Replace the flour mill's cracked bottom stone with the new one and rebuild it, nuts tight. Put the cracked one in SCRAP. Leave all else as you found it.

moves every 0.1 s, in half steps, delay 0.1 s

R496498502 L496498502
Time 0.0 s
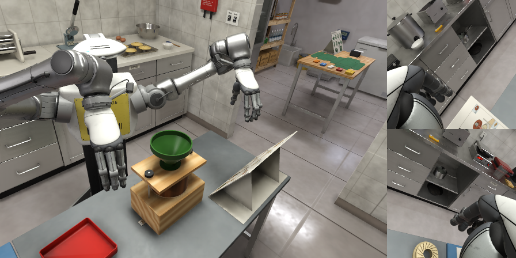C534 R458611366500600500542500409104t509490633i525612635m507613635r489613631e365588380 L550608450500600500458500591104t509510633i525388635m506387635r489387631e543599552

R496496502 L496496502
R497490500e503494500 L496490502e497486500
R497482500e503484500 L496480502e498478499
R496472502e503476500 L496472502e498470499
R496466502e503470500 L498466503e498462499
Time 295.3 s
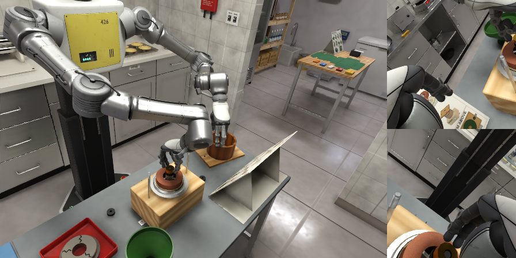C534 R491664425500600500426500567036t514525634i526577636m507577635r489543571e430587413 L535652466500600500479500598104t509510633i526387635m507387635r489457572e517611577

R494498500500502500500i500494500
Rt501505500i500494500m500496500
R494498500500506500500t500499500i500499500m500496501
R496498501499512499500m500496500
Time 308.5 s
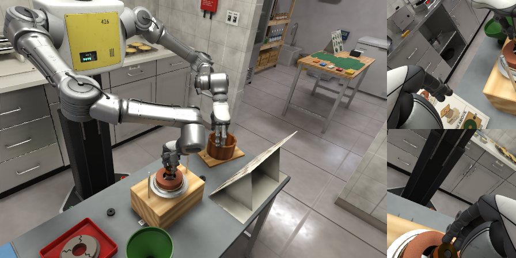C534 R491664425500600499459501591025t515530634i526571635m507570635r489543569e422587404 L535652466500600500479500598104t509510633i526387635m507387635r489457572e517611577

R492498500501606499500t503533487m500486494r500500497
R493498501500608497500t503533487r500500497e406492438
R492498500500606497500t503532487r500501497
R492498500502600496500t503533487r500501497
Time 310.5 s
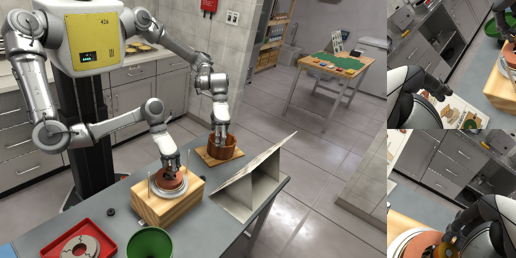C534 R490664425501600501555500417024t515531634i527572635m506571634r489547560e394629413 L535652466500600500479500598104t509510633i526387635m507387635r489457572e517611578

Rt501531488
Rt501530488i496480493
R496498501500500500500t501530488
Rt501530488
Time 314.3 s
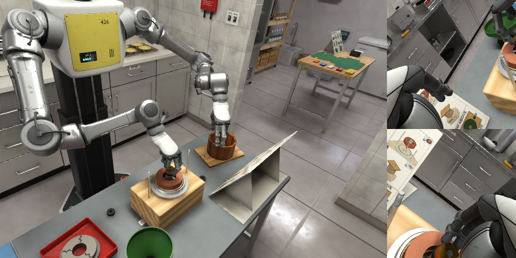C534 R490664426500600501572500431024t515531634i528570635m507573635r489545562e390626408 L535652466500600500479500598104t509510633i526387635m507387635r489457572e517611578

R493498498499532501500t503531488m499480492
Rt503530488m499479491r499502499
Rt503530488m499478491
Rt503530488
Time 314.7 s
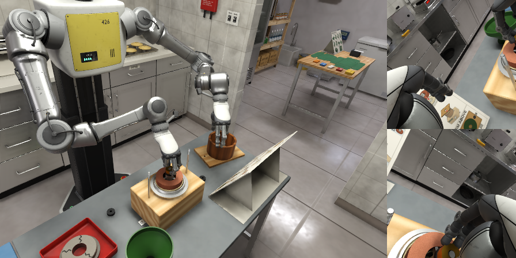C534 R491664427501600500554500416022t516533633i527568635m506575636r489546560e395630414 L535652466500600500479500598104t509510633i526387635m507387635r489457572e517611577

R494498500500500500500t503530488
Rt502530488
Rt502530488
Rt502529489
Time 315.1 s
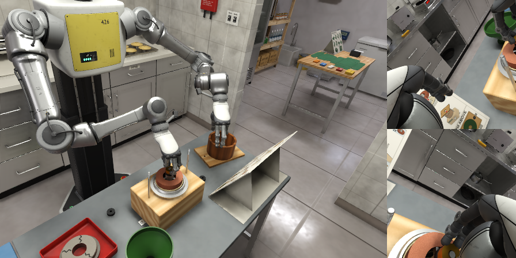C534 R491664427501600501555500416022t516533633i527568635m506575636r488547560e395630414 L535652466500600500479500598104t509510633i526387635m507387635r489457572e517611577

Rt501521493i497490497m500484495 L497498503t501496501i500503501m500502500
R490498495500504500500t500506498i499497499m500495498 L498502513t501493501i500506501m500506500
R487498495499506501500t500499500i500501500m499500500 L502508526497502500500t502490501i500509501m500509500
Rm499500500 L507516543496502498500t502490500i500510500m500510500
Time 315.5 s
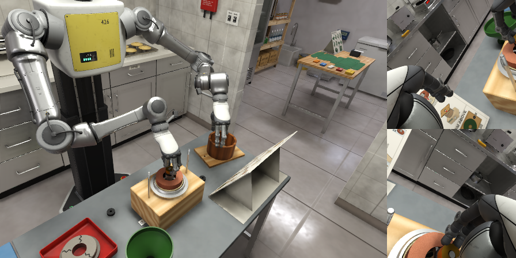C534 R491664427501600501554500416023t516533633i527569635m507576636r488547560e395630414 L535652467500600500479500598100t509506634i526391636m507389635r489457572e517611578

R490496495t500499500i499500500m499500500 L511518556493502498500t502491500i500510499m500511500
R493484496 L515522568492504497500t501491500i500509500m500511500
R494470497500500500500t500497500i499500499m500503499 L515524577490506498500t502491500i500509500m500511500
R496458501t499493500i499504499m501504499r500498504 L517524583487506498500t502490500i500510500m500511500
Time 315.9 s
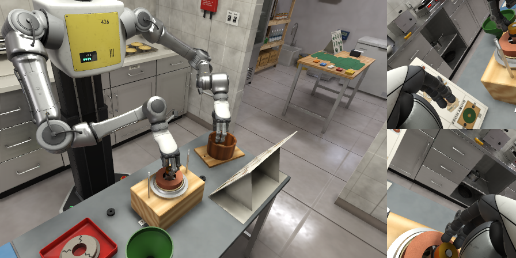C534 R490663426500600500553500415028t515531633i528573636m506577636r488547560e395630414 L538656478501600495481505598074t511494634i526404635m507403635r489457572e514610591

R497452500i499506500m501503500r500499505 L520524583487504498500t502491500i500510500m500511500
R495438494500496500500t499496501m501499500r501499506e512476481 L520524583487504498500t502491500i500510500m500511500
R488430484500492500500r501499506e504470469 L520524583487506498500t501491500i500510500m500510500
R473436468500488500500m500498499r500499505 L517524583487508498500t502491500i500511500m500510500
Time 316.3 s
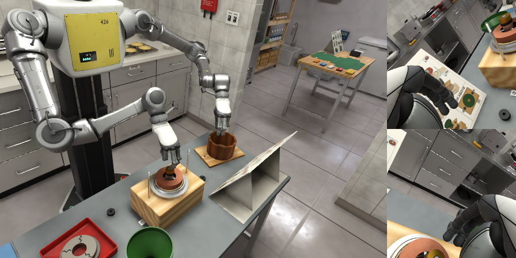C534 R489653426501600500554500416038t514524634i526577635m507580636r489545565e397627412 L542661495502599486485514598049t513482634i526417636m507418635r489457572e508604608

R458454449500486500500m500499500r500499504 L517524583484508498500t502491500i500506500m500505500
R443478430501482501500m500499500r500499502 L517526583484506498500t501497500i500506500m500505500
R432498416501478501500e403480440 L520526583487504498500t501497500
R425514409500474500500e386478443 L520528580489506500500t500496499i500504499m500503499r500500499
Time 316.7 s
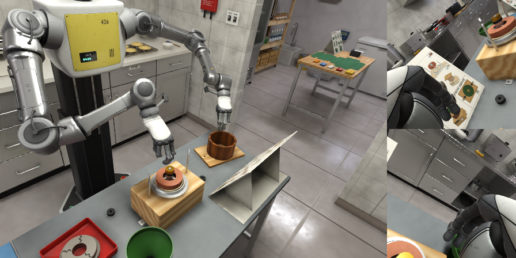C534 R482643416500600500562500422038t514524634i526577635m507578635r489544571e388622403 L547667512502597475491526596029t515472634i526427636m507427635r489457572e505591619

R424524407500474500500e378478452 L517532577489506500500t501485496i499508497m500507497r500500497
R425528409500476500500e379474462 L515538574489506500500t500499500i500499500m499500500r501500500
R428526411500476500500 L515542568490506501500m500498501
R431522414500480500500 L511546553493506501500
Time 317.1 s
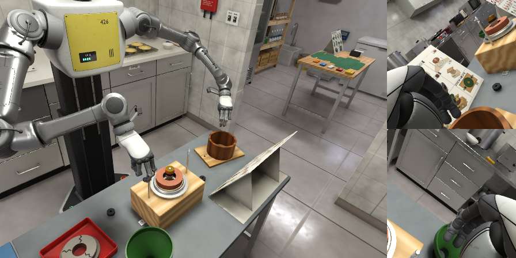C534 R467648397500600500576500435037t514524634i526577635m507578635r489544571e363617392 L552674528503594466494534594014t516463632i525433634m507432634r489457570e496597625

R436516420500484497500 L505546534496504501500
R451508439500490497500 L499538517497502500500
R467502459500494500500 L498526507
R482498481500498500500 L499514501
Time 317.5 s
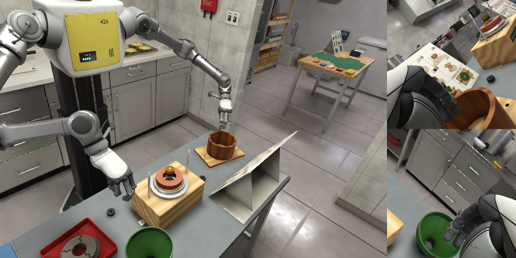C534 R455651381500600500583500445037t514524634i526577635m507578635r489544571e344611389 L553683536501592461497539592024t515470634i526429635m507429635r490457571e491609624

hold
hold
hold
R497500500
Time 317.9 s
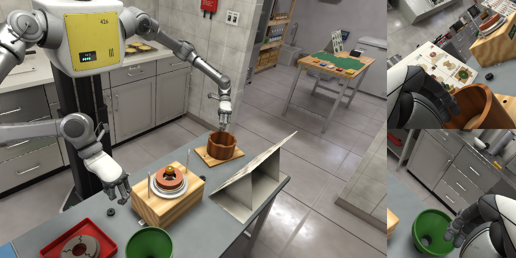C534 R453651378500600500584500446037t514524634i526577635m507578635r489544571e342610388 L554685536501592462497539592025t515470634i526429635m507429635r490457571e490610623

hold
L497496500
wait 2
L497500500
L499508501
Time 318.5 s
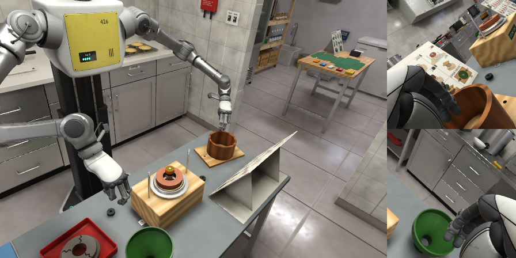C534 R453652378500600500584500445037t514524634i526577635m507578635r489544571e342610388 L554685536501592462497538592025t515470634i526429635m507429635r490457571e490610623

L500520503
L499530501
L499534501
L497528500500500500500
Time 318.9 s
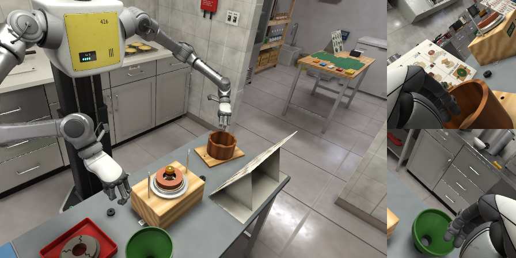C534 R453652378500600500584500445037t514524634i526577635m507578635r489544571e342610388 L554689537501592462497538592025t515470634i526429635m507429635r490457571e490613621

R497498500 L497520500
L497510500
hold
hold
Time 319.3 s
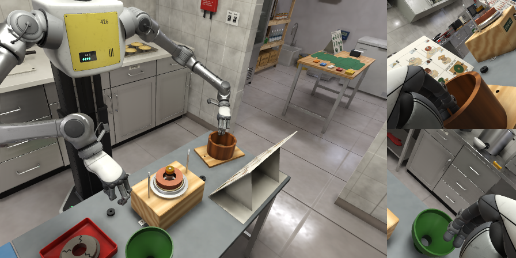C534 R453652378500600500584500445037t514524634i526577635m507578635r489544571e342610388 L554694537501592461497539592025t515470634i526429635m507429635r490457571e489617618

Lt500499500i500502500m500501500
Lt501495500i500505500m500505500
Li500505500
Li500506500m500505500
Lt500497500i500506500m500505500
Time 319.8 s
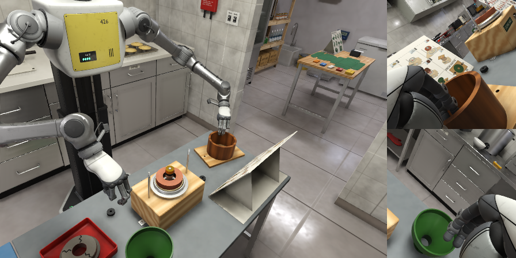C534 R453651378500600500584500445037t514524634i526577635m507578635r489544571e342610388 L554694537501592462497538592016t516465634i526433636m507433635r490457571e489617618

Lt500497500i500506500m500505500
Lt500497500i500501499m500505500
Lt501497500i500500499m500505500
Lt501493498i499507498m500504498r499500499
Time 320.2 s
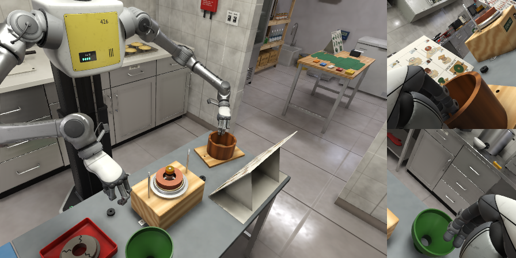C534 R453651378500600500584500445037t514524634i526577635m507578635r489544571e342610388 L554694536501592462497538592009t516463634i526437636m507438636r490457571e490617618

Lt502476490i497516495m499511493r499500497
Lt504469486i496519493m498515491r500500497
Lt503470486r500500497
Lt503470486i496518492m499515492r500500497
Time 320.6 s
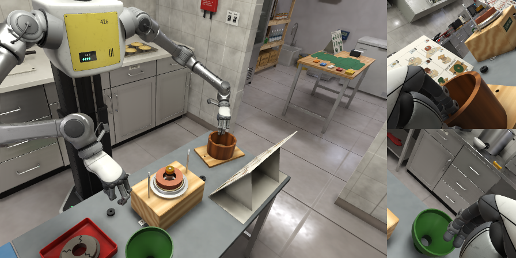C534 R453651378500600500584500445037t514524634i526577635m507578635r489544571e342610388 L554694537501592462497538592005t517460633i525439636m505439635r489457569e489617618

Lt503468485i497519492m501516491r500500497
Lt504464482i497522491m501518490r500500497
Lt504463480i496523490r500499497
L497498500t505459476i492523489m497521487r500499497
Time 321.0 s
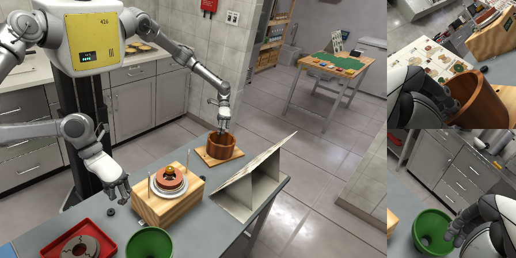C534 R453651378500600500584500445037t514524634i526577635m507578635r489544571e342610388 L554694537501592462497538592005t517461634i530441635m506439636r489456565e490616618

L497494500t505458476m501522486r500499497
L497472500t505459477i494526487m501520488
L499446499t505460477r500499498e509466522
L495426483t505460477r500498499e515454525
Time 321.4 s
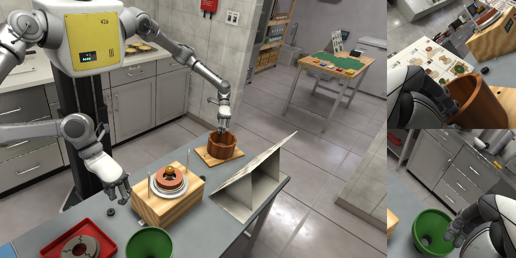C534 R453652378500600500584500445037t514524634i526577635m507578635r489544571e342610388 L554691537501593462497538592004t517460633i527439636m507440635r489455561e490615619

L488418464t505460477i493525488e519450520
L482408437497498500500t505460477m497521487e526444514
L476402419497496500500t505460478e538434505
L469402408497496500500t505460478
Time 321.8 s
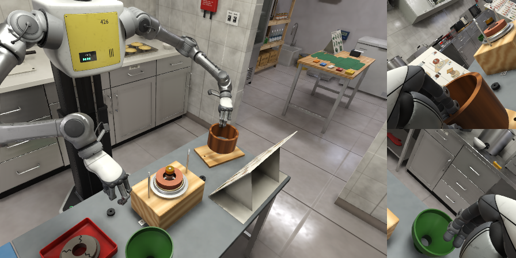C534 R453651378500600500584500445037t514524634i526577635m507578635r489544571e342610388 L552674527501593462496538592004t517459633i526439636m508440635r489453561e494604624

L465408407497496500500t505460477i494525487
L464416415499496499500t505460477
L464426427499496499500t505460477
L460430428497498500500t505460478e525478480
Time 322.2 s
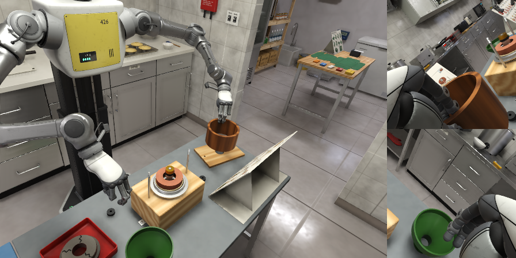C534 R453652378500600500584500445037t514524634i526577635m507578635r489544571e342610388 L545656509503593463493537593004t517459633i526439636m507440635r489453561e505586622

L452426419496498501500t504460478e498554483
L447424415497496500500t504460478
L445420412496494498500t504460478
L439420409496494498500t504461478
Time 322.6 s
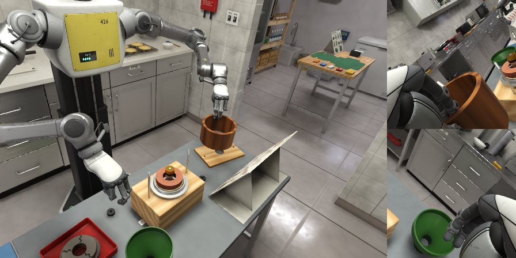C534 R453651378500600500584500445037t514524634i526577635m507578635r489544571e342610388 L536641492503593463491537592004t517459633i526439636m507440635r489453561e507590618

L434422409497494500500t504461478
L428426409496494498500t504461478
L421432410496494498500t504461478
L415438412t504461478
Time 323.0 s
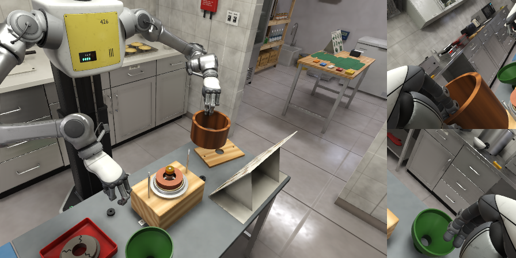C534 R453652378500600500584500445037t514524634i526577635m507578635r489544571e342610388 L522626473505592462487538591004t517459633i526439636m507440635r489453561e509607603

L408448414497496500500t504461478
L404462415497496500500t504461478
L401486420497496500500t504461478m498521486
L405516431t504461478
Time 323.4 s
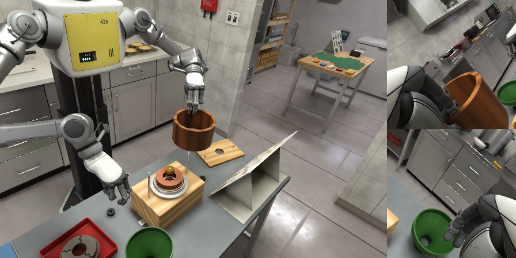C534 R453652378500600500584500445037t514524634i526577635m507578635r489544571e342610388 L504617454507592462484539591004t517459633i526439636m507440635r489453561e512619577

L418552448497498500500t504461478
L436584464t504461478
L458610482497498500500t504461478
L478616494t504461478
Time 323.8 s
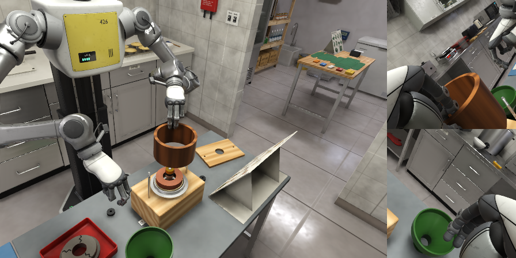C534 R452652378500600500584500445037t514524634i526577635m507578635r489544571e342610388 L488630443507592462482539590004t517459633i526439636m506440635r489453561e501633561

L492600500500498500500t504461478e452536528
L497572503t504461478
L501548504t503461478
L501530504t503461478
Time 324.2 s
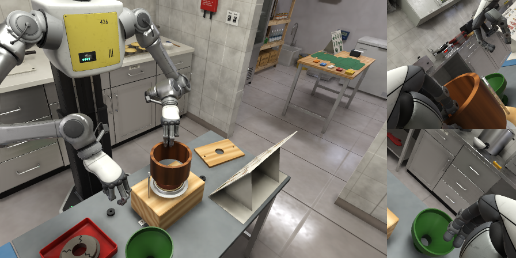C534 R452652378500600500584500445037t514524634i526577635m507578635r489544571e342610388 L486650442507592462481538590004t517460633i526439636m506440635r489453561e491642565

L500512503t503461478
L498502504t503461478
Lt503461478
Lt503461478
